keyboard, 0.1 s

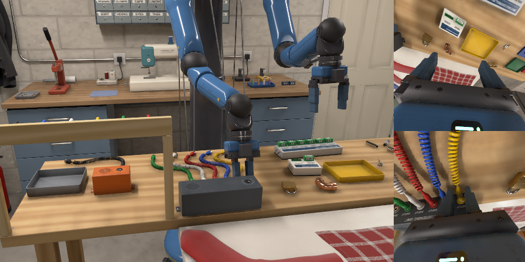R 137 468 864, 6 94 -34, 98 0 19, 27. L 401 271 981, 5 99 -13, 94 0 33, 94. Base. Camera 498, 0 34 94, 100 0 0

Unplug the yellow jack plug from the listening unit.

R> x27
